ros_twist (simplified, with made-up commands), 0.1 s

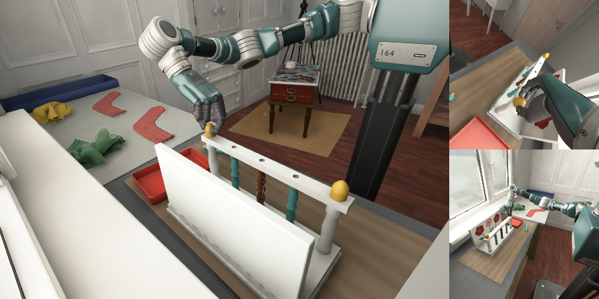R 608 -259 213, 1 2 -100, -14 99 2, 19, tips 16 30 124, 24 64 125, 6 63 124, -10 41 57, -22 41 51. Base. Camera 952 134 484, -59 -59 -55, -68 73 -5

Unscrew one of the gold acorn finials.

twist: {linear: {x: 0.000, y: 0.000, z: 0.000}, angular: {x: 0.00, y: 0.00, z: 0.00}}
gripper: {position: 0.020}
thumb: {thumb_x: -0.001, thumb_y: -0.020, thumb_z: 0.002}
index: {index_x: 0.000, index_y: 0.012, index_z: -0.001}
middle: {middle_x: 0.001, middle_y: 0.015, middle_z: 0.000}
ring: {ring_x: 0.000, ring_y: 0.000, ring_z: 0.000}
little: {little_x: 0.000, little_y: 0.000, little_z: 0.000}
cmd_vel: {linear: {x: 0.000, y: 0.000}, angular: {z: 0.00}}
